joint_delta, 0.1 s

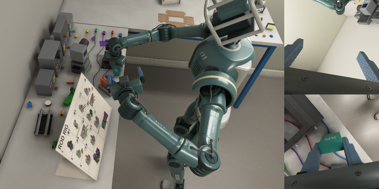R joints 64 9 -66 57 -127 98 146, 558 -98 64, -4 -14 -99, -97 26 0, 42. L joints 62 93 -44 108 -21 60 -44, 410 289 457, 36 -90 -24, 87 42 -28, 110. Torso joints 492. Base. Camera 231 992 1226, 9 -63 -77, -96 -26 10

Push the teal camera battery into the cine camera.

R494558504608519560515489 L500500500501500500501500
